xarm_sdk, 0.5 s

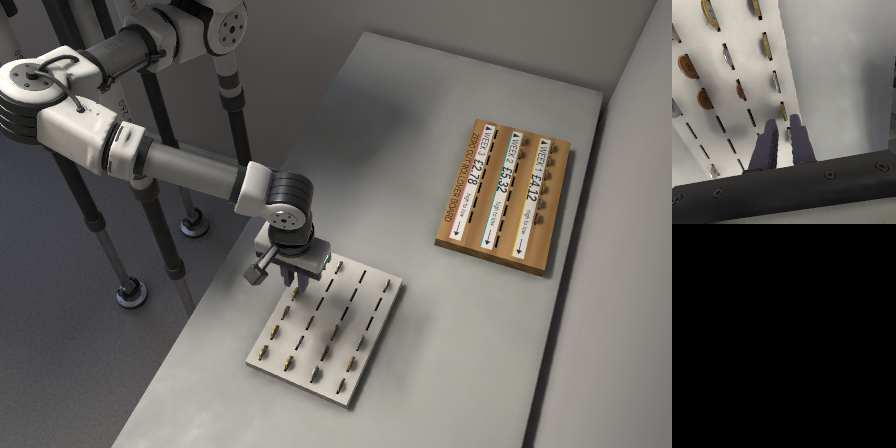R 562 -244 58, 0 1 -100, -99 -12 0, 16. Base. Camera 897 -682 978, -30 51 -81, 86 51 0
arm.set_servo_cartesian([561.8, -244.5, 58.1, 179.9, 0.5, -83.3])
arm.set_gripper_position(121)
base.move(0.0, 0.0, 0.0)

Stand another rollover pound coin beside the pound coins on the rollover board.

arm.set_servo_cartesian([560.7, -246.9, 49.6, 179.9, 0.3, -83.2])
base.move(0.0, -0.2, 0.0)
